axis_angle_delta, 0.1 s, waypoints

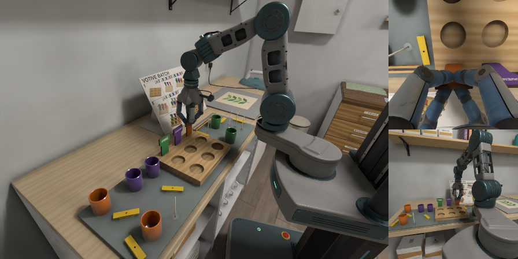R 529 -144 116, 1 -2 -100, 91 41 0, 7, tips 0 -12 158, 14 0 157, 0 14 157, -15 0 157. Camera 357 580 520, 17 -84 -52, -97 -23 5

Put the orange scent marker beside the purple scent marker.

position: 0.1 0.0 0.0; rotation: -0.10 -0.99 -0.05 0.7; gripper: 0.0; thumb: 0.0 0.3 -0.1; index: -0.3 0.0 -0.2; middle: 0.0 -0.4 -0.2; ring: 0.4 0.0 -0.2
